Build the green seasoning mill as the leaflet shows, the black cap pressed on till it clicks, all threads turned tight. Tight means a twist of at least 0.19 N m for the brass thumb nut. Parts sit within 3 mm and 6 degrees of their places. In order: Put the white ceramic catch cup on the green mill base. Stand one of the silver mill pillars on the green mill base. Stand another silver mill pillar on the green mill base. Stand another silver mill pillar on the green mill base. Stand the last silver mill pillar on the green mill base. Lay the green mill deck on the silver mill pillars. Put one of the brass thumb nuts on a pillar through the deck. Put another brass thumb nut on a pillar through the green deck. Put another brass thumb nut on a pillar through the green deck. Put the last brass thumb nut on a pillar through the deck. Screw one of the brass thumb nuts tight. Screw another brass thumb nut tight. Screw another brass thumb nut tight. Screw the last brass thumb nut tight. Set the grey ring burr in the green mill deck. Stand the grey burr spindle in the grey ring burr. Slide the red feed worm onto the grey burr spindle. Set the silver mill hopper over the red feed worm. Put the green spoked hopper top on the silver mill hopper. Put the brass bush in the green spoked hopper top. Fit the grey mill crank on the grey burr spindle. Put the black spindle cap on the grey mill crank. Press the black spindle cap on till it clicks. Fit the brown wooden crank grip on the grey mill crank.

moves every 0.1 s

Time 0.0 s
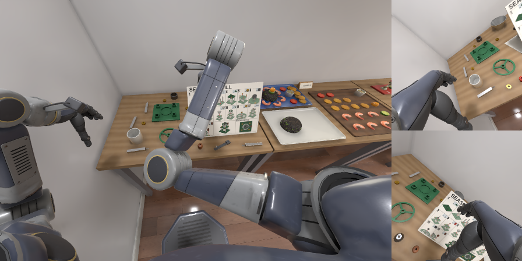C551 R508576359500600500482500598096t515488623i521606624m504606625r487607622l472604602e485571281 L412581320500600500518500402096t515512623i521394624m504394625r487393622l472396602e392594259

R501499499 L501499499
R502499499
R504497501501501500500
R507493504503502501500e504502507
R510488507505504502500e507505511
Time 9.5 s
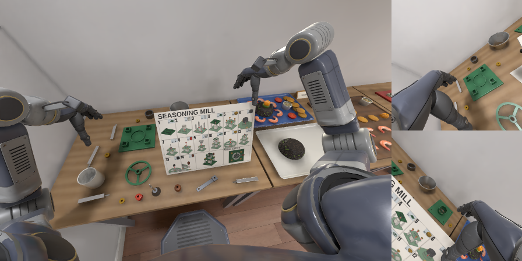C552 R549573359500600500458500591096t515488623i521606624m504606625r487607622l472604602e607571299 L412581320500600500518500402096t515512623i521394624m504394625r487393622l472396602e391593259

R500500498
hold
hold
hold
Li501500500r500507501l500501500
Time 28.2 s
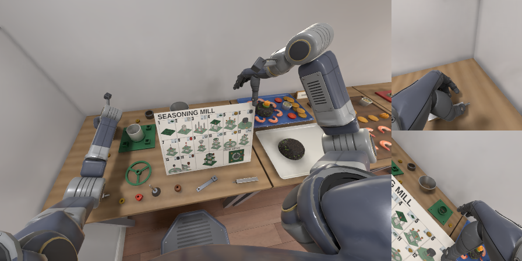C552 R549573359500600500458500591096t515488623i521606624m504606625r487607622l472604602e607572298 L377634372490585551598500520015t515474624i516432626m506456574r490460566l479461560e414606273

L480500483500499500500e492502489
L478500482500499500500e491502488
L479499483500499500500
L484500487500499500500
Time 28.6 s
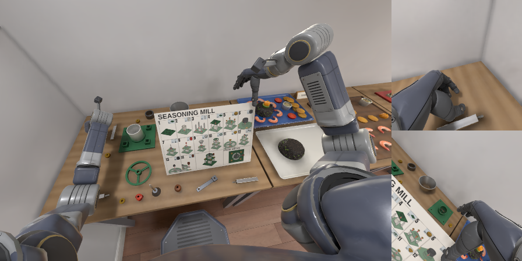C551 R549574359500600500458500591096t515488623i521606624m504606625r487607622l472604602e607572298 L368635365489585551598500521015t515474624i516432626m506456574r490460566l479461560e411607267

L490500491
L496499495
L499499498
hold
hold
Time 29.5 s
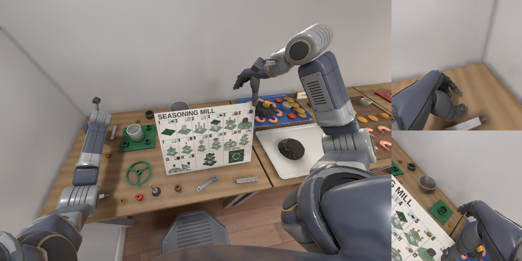C551 R549574359500600500458500591096t515488623i521606624m504606625r487607622l472604602e607572299 L368635365489585551598500522015t515474624i516432626m506456574r490460566l479461560e411607268

L522498516
L521499515500501500500
L516499511
L510499506
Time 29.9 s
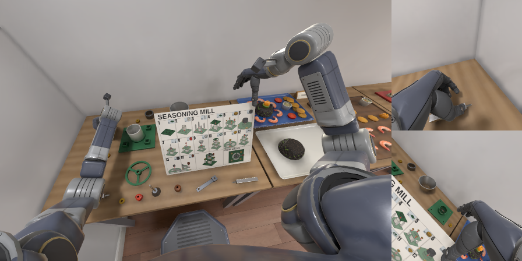C552 R549574359500600500458500591096t515488623i521606624m504606625r487607622l472604602e607572298 L376635371489585551598500521015t515474624i516432626m506456574r490460566l479461560e414605273

L505499502
hold
hold
hold
L499503499
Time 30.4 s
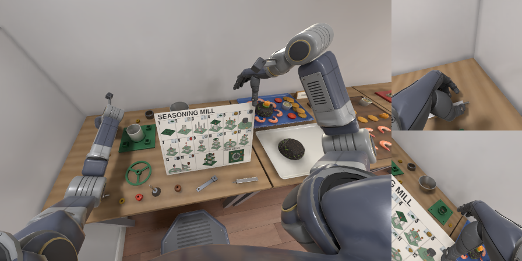C552 R549574359500600500458500591096t515488623i521606624m504606625r487607622l472604602e607572298 L378635372489585551598500521015t515474624i516432626m506456574r490460566l479461560e415605274

L499507499
L499512499
L499516499
L500517499
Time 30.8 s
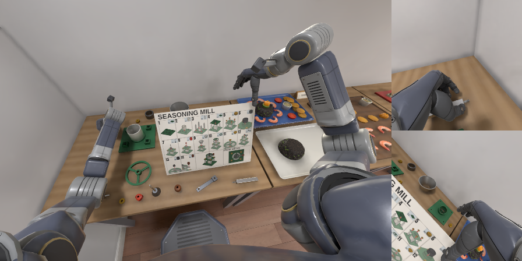C552 R549574359500600500458500591096t515488623i521606624m504606625r487607622l472604602e607572298 L377640372489585551598500521015t515474624i516432626m506456574r490460566l479461560e415606274

L500515499
L500510499e498499500
L500505499
hold
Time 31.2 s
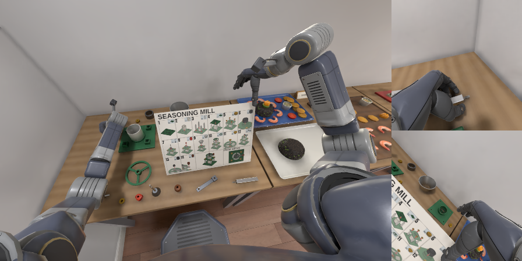C552 R549573359500600500458500591096t515488623i521606624m504606625r487607622l472604602e607572298 L377645373489585551598500521015t515474624i516432626m506456574r490460566l479461560e415606273

L500500499
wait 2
Lt500495500i500505500
hold
Lt500495500i500506500
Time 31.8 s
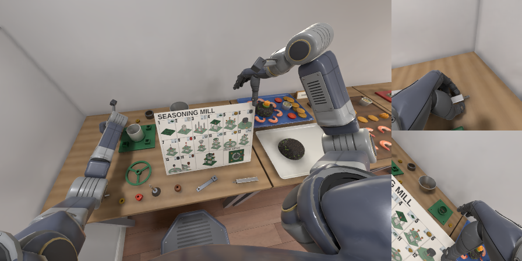C552 R549573359500600500458500591096t515488623i521606624m504606625r487607622l472604602e607572299 L377645373489585551598500521009t516471625i516436626m506456574r490460566l479461560e415606273

Lt499495500i500506500
Lt499495500i500506500
Lt499495500i500506500
Lt499497499i500503499
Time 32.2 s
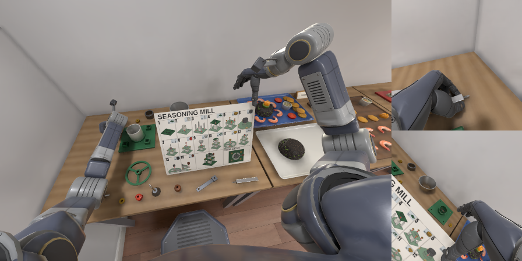C551 R549573359500600500458500591096t515488623i521606624m504606625r487607622l472604602e607572299 L377645373489585551598500521005t516468625i515440626m506456574r490460566l479461560e415606273

Lt500496498i501505498m500500498r500500498l500500498
L500498499499500499500i501504498m500500497r500500497
L500495498497501499500l500500497
L500489497494501499500m500500497r500500497
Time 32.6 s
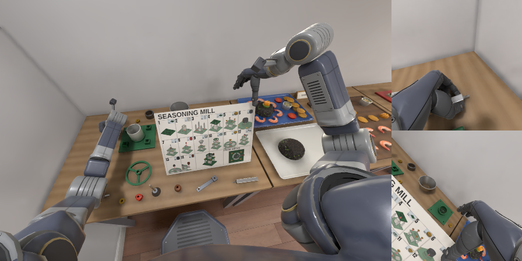C552 R549573359500600500458500591096t515488623i521606624m504606625r487607622l472604602e607572298 L378644372490587548598500520005t516468624i516441626m506456571r490460564l478461557e415606274

L500483496490500498500
L501477494487500497500
L502475491484500497500
L502476488483500497500
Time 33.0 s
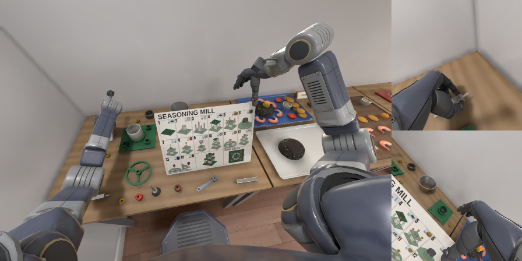C552 R549573359500600500458500591096t515488623i521606624m504606625r487607622l472604602e607572298 L378636369493594532598500520005t515468624i516441626m506456570r490460562l478461556e414599280

L502478486483500496500
L503481484483500496500
L503485484485500497500
L502489487488500498500
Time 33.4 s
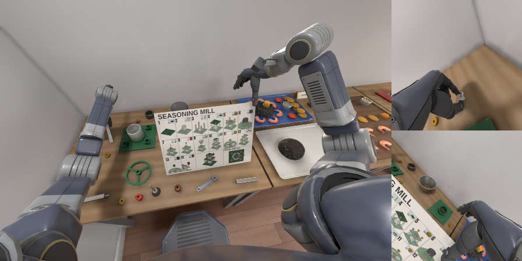C552 R549573359500600500458500591096t515488623i521606624m504606625r487607622l472604602e607572298 L380627361499600506598499520005t515468624i516441626m506456570r490460562l478461556e413592286

L502492490492500499500
L501496494496500499500
L500498497
hold
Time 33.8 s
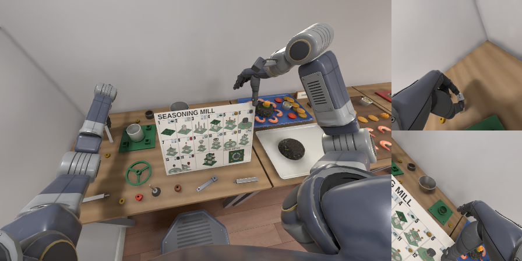C552 R549573359500600500458500591096t515488623i521606624m504606625r487607622l472604602e607572298 L380626359501600500598499520005t515468624i516441626m506456570r490460562l478461556e413590287

hold
hold
hold
L500495499t502492498i501507498m500500499r500499499l500499499
L501490499500501500500t502487496i502512496m500500498r500499498l501499498
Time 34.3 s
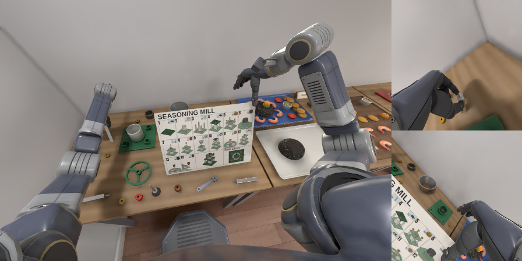C552 R549573359500600500458500591096t515488623i521606624m504606625r487607622l472604602e607572298 L380625360501600500598499520004t516468624i516441625m506456569r490459561l478460556e413590287

L504484500501505500500t502485495i502514495m500500497r500500497l501499498
L507480501503509500500m500500497r500500497l501499498
L512477504505516501500t501486496m500500497l500499498
L516476507507522501500m500500497r499499498l500500498e491507488
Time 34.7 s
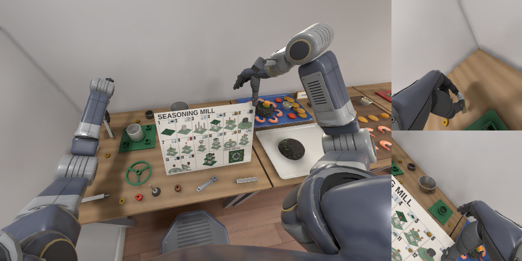C552 R549573359500600500458500591096t515488623i521606624m504606625r487607622l472604602e607572298 L384616362500600506600500501003t516467624i516441625m507456566r490459558l479459553e411591285

L519477509508526499500m500500497r499499498l500500498e490507487
L521480510508528498500e492508487
L523485511509529498500
L524490511509528497500m500499499r500499499l500499499
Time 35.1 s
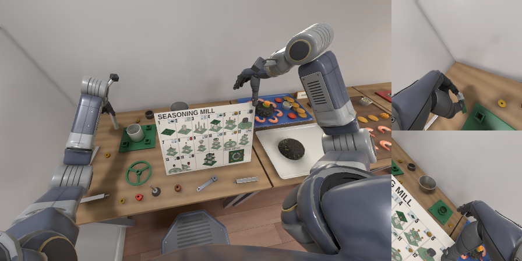C552 R549573359500600500458500591096t515488623i521606624m504606625r487607622l472604602e607572298 L394609367507598517592500460003t516467624i516441625m507456563r490458557l478459552e407595279

L525494513508528496500
L526498514508529495500
L526502514507529494500
L525504514506528493500
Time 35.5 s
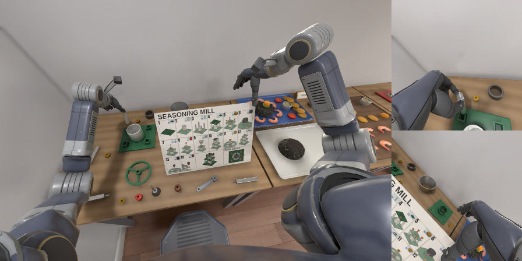C552 R549573359500600500458500591096t515488623i521606624m504606625r487607622l472604602e607572299 L405608373521596521570501428004t516467624i516441625m507455563r490457556l478458551e407599275

L524508514506528492500e499501497
L523512513506528492500e499499500
L520513512504525493500
L518511511503522493500
